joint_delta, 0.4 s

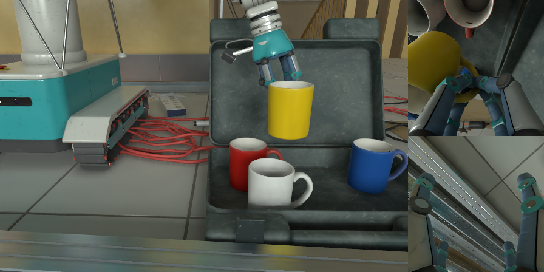R joints 84 16 -75 76 60 -81 -12, 482 19 303, 0 0 -100, 0 100 0, 126, tips 0 -73 123, 72 0 123, 0 72 123, -72 0 123. L joints -10 44 9 95 28 -60 54, 262 613 203, 9 30 -95, -61 -73 -29, 4, tips 0 6 120, 4 0 121, 0 -12 121, -12 0 122. Torso joints 27. Camera 892 483 339, -94 -5 -35, -5 100 -1

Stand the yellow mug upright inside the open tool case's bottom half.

L558561462255668681246496t500475478i468504469m496530475r541503457
